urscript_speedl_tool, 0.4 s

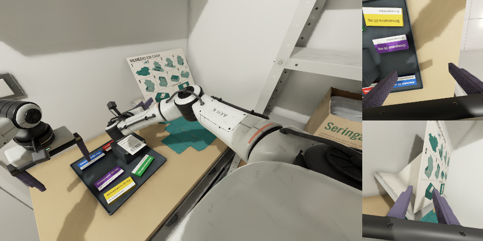R -182 344 637, 21 7 98, 88 -45 -16, 50. L -396 421 280, -14 98 11, -61 0 -80, 128. Base. Head -48 36. Camera 1376, 0 59 81, 100 0 0

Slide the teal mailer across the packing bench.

speedl(in_tool([-0.163, 0.167, 0.011, -0.21, -0.99, 0.67]), a=5) # right
rq_move(235) # right
speedl(in_tool([0.000, 0.000, 0.000, 0.00, 0.00, 0.00]), a=5) # left
rq_move(0) # left
set_base([0.000, 0.000, 0.000])
set_head([0.00, 0.00])
